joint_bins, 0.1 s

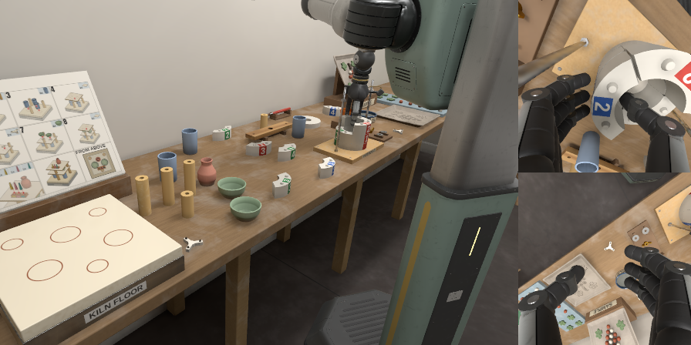R joints -27 138 27 105 -68 37 45, 501 -370 352, 0 0 -100, 0 100 0, 49, tips 0 -35 144, 23 33 146, 0 33 146, -23 33 146. L joints 98 0 -114 86 -67 7 148, 506 -42 108, 3 1 -100, -88 47 -2, 37, tips 0 28 145, 23 -26 146, 0 -27 147, -23 -26 146. Torso joints 756. Base. Camera -717 753 536, 85 -29 -44, -30 -95 5

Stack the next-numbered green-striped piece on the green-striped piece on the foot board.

128 128 128 128 128 127 128 102 128 128 128 128 128 128 128 128 128 128 128 128 131 129 129 130 127 130 129 82 128 129 128 128 127 128 128 127 128 128 127 128 129 128 128 128
